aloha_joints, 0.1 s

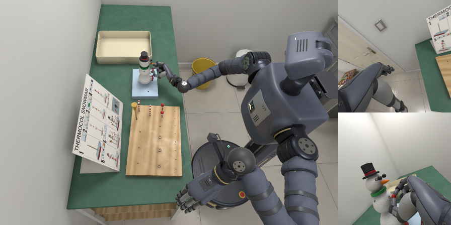R joints 1 42 -21 108 -52 -76 151, 548 -447 135, 93 -25 -26, -14 -91 39, 2, tips 18 33 106, 18 56 108, 7 43 67, -10 41 59, -22 40 54. L joints 96 69 -65 124 73 -105 70, 462 316 349, 0 0 -100, -92 -38 0, 96, tips 15 12 123, 21 -106 124, 4 -106 125, -13 -107 122, -28 -104 102. Torso joints 691. Base. Camera 619 469 1090, -12 -53 -84, -99 11 7
[1.672, 1.198, -1.127, 2.170, 1.265, -1.825, 1.222, 1.00, 0.015, 0.012, 0.123, 0.021, -0.106, 0.124, 0.004, -0.106, 0.125, -0.013, -0.107, 0.122, -0.028, -0.104, 0.102, 0.023, 0.729, -0.368, 1.885, -0.909, -1.327, 2.636, 0.02, 0.018, 0.033, 0.106, 0.018, 0.056, 0.108, 0.007, 0.043, 0.067, -0.010, 0.041, 0.059, -0.022, 0.040, 0.054, 0.691, 0.000, 0.000, 0.000]

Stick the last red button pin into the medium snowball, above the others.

[1.672, 1.198, -1.127, 2.170, 1.266, -1.825, 1.222, 1.00, 0.015, 0.012, 0.123, 0.021, -0.106, 0.124, 0.004, -0.106, 0.125, -0.013, -0.107, 0.122, -0.028, -0.104, 0.102, 0.026, 0.728, -0.368, 1.884, -0.909, -1.326, 2.636, 0.00, 0.018, 0.034, 0.105, 0.019, 0.053, 0.107, 0.007, 0.044, 0.067, -0.011, 0.042, 0.058, -0.022, 0.041, 0.054, 0.691, 0.000, 0.000, 0.000]
